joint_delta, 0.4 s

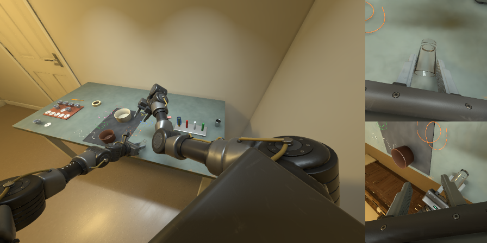R joints 55 -15 38 65 7 -104 7, 718 -183 170, 24 60 -76, -41 -65 -64, 52. L joints 71 0 -115 55 -11 3 -96, 641 -115 22, 31 -68 -67, -91 -42 0, 35. Torso joints 785. Camera 115 -50 685, 57 -44 -70, -61 -79 0

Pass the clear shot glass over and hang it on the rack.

R500500500499500500500500 L523536512565559458516490
